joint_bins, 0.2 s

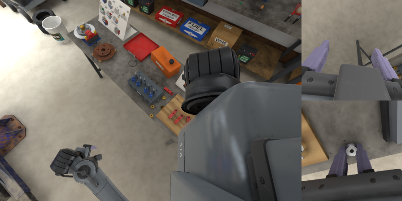R joints -25 27 -86 80 34 -46 17, -127 -118 19, 0 0 -100, -69 72 0, 23. L joints 18 -7 -37 86 21 -106 17, 463 -8 302, 0 0 -100, 0 -100 0, 94. Torso joints 773. Base. Head -85 68. Camera 165 -57 1021, 3 -37 -93, -100 -9 0

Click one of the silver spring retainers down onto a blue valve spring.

127 137 125 146 137 120 120 0 128 128 128 128 128 128 128 255 128 128 128 128 128 128
